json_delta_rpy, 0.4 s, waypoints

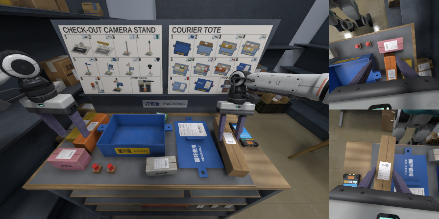R 468 -287 98, -38 3 -92, 10 99 -1, 59. L 439 358 167, 0 0 -100, 7 100 0, 88. Base. Head 0 38. Camera 156 0 506, 79 0 -62, 0 -100 0

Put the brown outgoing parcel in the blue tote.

{"right": {"position": {"x": 27.5, "y": 124.1, "z": 69.8}, "rotation": {"roll": -0.5, "pitch": -2.9, "yaw": -24.3}, "grip": 0.38}, "left": {"position": {"x": -0.2, "y": 0.2, "z": -0.5}, "grip": 0.69}}
